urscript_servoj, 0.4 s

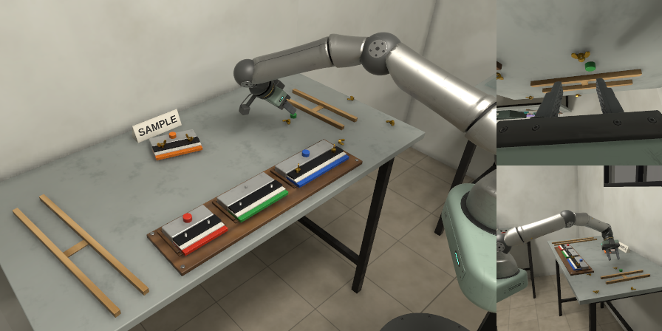R joints 40 69 38 53 -73 95 -50, 568 -403 70, -47 -51 -72, 74 -67 0, 48. Torso joints 535. Camera 481 813 768, 13 -78 -61, -99 -17 0
servoj([0.6988, 1.2087, 0.6564, 0.9316, -1.2787, 1.6551, -0.8768])
rq_move(143)
set_torso([0.535])

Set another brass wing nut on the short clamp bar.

servoj([0.7095, 1.2088, 0.6359, 0.9772, -1.3142, 1.5949, -0.8860])
